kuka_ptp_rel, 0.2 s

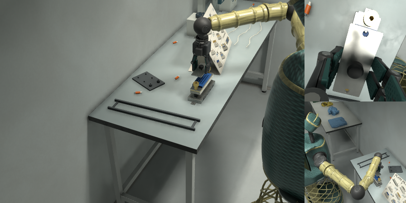R joints 109 73 72 117 -85 -87 -47, 622 -406 155, 0 1 -100, -100 -1 0, 56. Torso joints 609. Base. Camera 14 1145 1140, 41 -70 -58, -88 -47 -5

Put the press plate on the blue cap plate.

PTP_REL {A1 -0.37, A2 0.91, A3 -0.76, A4 0.68, A5 -0.88, A6 0.85, A7 -0.20}
GRIP(46.6)
